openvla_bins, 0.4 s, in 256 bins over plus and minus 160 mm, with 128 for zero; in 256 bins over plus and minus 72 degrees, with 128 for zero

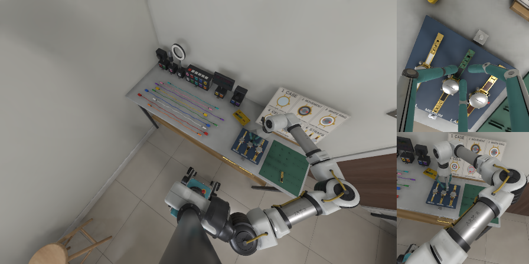R 401 55 955, 1 36 93, 84 50 -20, 23, tips 0 -18 200, 16 9 199, -16 9 199. Base. Camera 952, -1 -36 -93

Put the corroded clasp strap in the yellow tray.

128 130 135 128 128 128 34 128 128 128 128 128 128 128 128 128 128 128 128
